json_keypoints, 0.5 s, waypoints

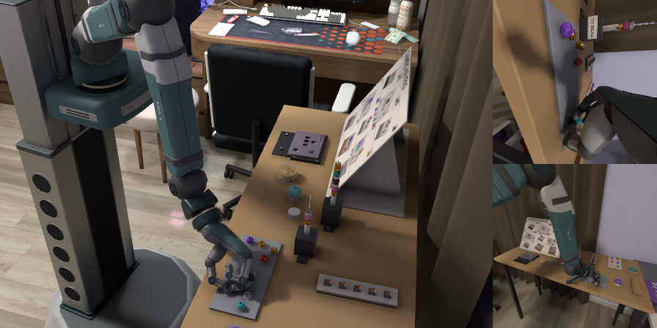R 554 -310 11, 16 -69 -71, 97 22 0, 3, tips 18 33 107, 19 58 108, 7 43 69. Camera 866 -936 828, -33 74 -58, 91 41 1
{"arm": {"points": [534.9, -227.5, 96.3, 543.2, -312.5, 11.2, 565.2, -307.5, 11.3], "thumb": [17.7, 33.0, 106.7], "index": [18.7, 57.7, 108.4], "middle": [6.8, 43.4, 68.9]}}

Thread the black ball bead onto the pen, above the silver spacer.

{"arm": {"points": [537.2, -222.1, 126.2, 547.2, -306.8, 41.1, 567.2, -302.0, 41.1], "thumb": [18.0, 35.1, 105.8], "index": [18.5, 55.1, 106.9], "middle": [6.8, 43.3, 68.4]}}
